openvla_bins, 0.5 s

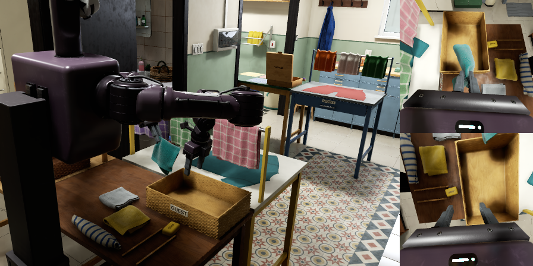R -24 134 1343, -18 87 45, 63 -25 74, 62. L -179 26 1564, 40 92 -4, -67 26 -70, 9. Base. Camera 839, 3 -94 -34

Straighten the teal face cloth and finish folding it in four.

128 126 131 129 128 129 144 125 128 129 122 120 124 15 128 128 128
